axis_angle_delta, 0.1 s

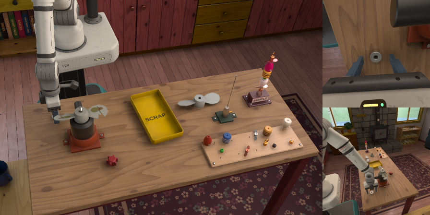R 459 -152 24, 0 0 -100, 100 -7 0, 65. Camera 1519 -212 1176, -61 30 -73, 36 93 7

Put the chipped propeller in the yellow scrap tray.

position: 0.6 0.4 4.5; rotation: -0.04 -1.00 0.06 0.1; gripper: 6.8
